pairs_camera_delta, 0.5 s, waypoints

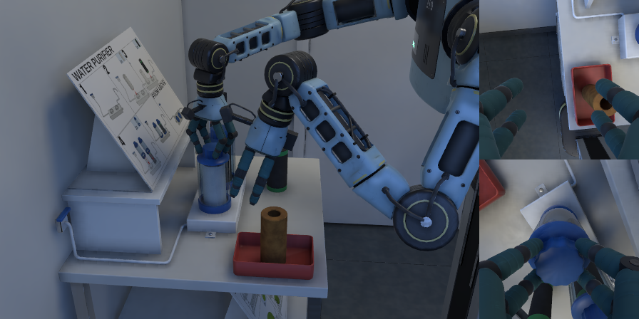R -64 -28 1211, 1 89 46, -82 -25 52, 30, tips 19 -23 132, 19 23 131, -19 25 132, -19 -24 132. L 18 41 942, -29 82 49, 21 -45 87, 70, tips 19 43 131, 19 -43 131, -19 -43 131, -19 43 131. Base. Camera 1496, -1 -89 -45

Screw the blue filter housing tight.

R: position x=+0 y=+0 z=+1 rotation rx=+0.3 ry=+31.4 rz=+16.0 grip=-19 thumb thumb_x=+0 thumb_y=+15 thumb_z=-6 index index_x=+0 index_y=-23 index_z=-9 middle middle_x=+0 middle_y=-26 middle_z=-10 ring ring_x=+0 ring_y=+24 ring_z=-11 | L: position x=+0 y=+0 z=+0 grip=+1 thumb thumb_x=+0 thumb_y=+0 thumb_z=+0 index index_x=+0 index_y=+0 index_z=+0 middle middle_x=+0 middle_y=-1 middle_z=+0 ring ring_x=+0 ring_y=+1 ring_z=+0 | base forward=+0 left=+0 turn_left=+0.0
